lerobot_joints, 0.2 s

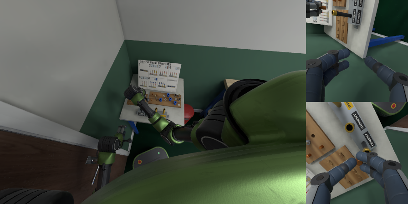R joints -24 11 100 -41 -101 -110, 526 -104 182, 1 0 -100, -53 85 0, 1, tips 0 -9 146, 12 7 146, -12 11 147. L joints -25 -31 137 0 -98 -1, 350 93 193, 67 -33 -66, -60 29 -75, 26, tips 0 22 145, 12 -21 147, -12 -21 147. Torso joints 785. Base. Head -22 60. Camera 94 -25 924, 46 -19 -86, -38 -92 0
{"right_j1.pos": -23.5, "right_j2.pos": 11.2, "right_j3.pos": 100.0, "right_j4.pos": -40.5, "right_j5.pos": -100.6, "right_j6.pos": -110.0, "right_grip.pos": 1, "right_thumb_x.pos": 0.0, "right_thumb_y.pos": -9.1, "right_thumb_z.pos": 145.5, "right_index_x.pos": 11.5, "right_index_y.pos": 7.0, "right_index_z.pos": 146.1, "right_middle_x.pos": -11.5, "right_middle_y.pos": 11.5, "right_middle_z.pos": 146.7, "left_j1.pos": -25.2, "left_j2.pos": -31.2, "left_j3.pos": 137.2, "left_j4.pos": 0.2, "left_j5.pos": -97.6, "left_j6.pos": -0.6, "left_grip.pos": 20, "left_thumb_x.pos": 0.0, "left_thumb_y.pos": 22.0, "left_thumb_z.pos": 145.2, "left_index_x.pos": 11.5, "left_index_y.pos": -20.8, "left_index_z.pos": 146.6, "left_middle_x.pos": -11.5, "left_middle_y.pos": -20.8, "left_middle_z.pos": 146.6, "t1.pos": 785.2, "forward.pos": 0.0, "left.pos": 0.0, "turn_left.pos": 0.0, "pan.pos": -22.5, "tilt.pos": 59.8}

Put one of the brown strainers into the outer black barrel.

{"right_j1.pos": -25.9, "right_j2.pos": 11.4, "right_j3.pos": 99.2, "right_j4.pos": -40.5, "right_j5.pos": -101.6, "right_j6.pos": -108.3, "right_grip.pos": 0, "right_thumb_x.pos": 0.0, "right_thumb_y.pos": -6.9, "right_thumb_z.pos": 144.8, "right_index_x.pos": 11.5, "right_index_y.pos": 6.3, "right_index_z.pos": 145.9, "right_middle_x.pos": -11.5, "right_middle_y.pos": 8.1, "right_middle_z.pos": 145.7, "left_j1.pos": -25.3, "left_j2.pos": -31.2, "left_j3.pos": 137.2, "left_j4.pos": 0.2, "left_j5.pos": -97.6, "left_j6.pos": -0.6, "left_grip.pos": 21, "left_thumb_x.pos": 0.0, "left_thumb_y.pos": 22.3, "left_thumb_z.pos": 145.3, "left_index_x.pos": 11.5, "left_index_y.pos": -20.8, "left_index_z.pos": 147.0, "left_middle_x.pos": -11.5, "left_middle_y.pos": -20.8, "left_middle_z.pos": 147.0, "t1.pos": 785.2, "forward.pos": 0.1, "left.pos": 0.0, "turn_left.pos": 0.0, "pan.pos": -22.3, "tilt.pos": 59.7}
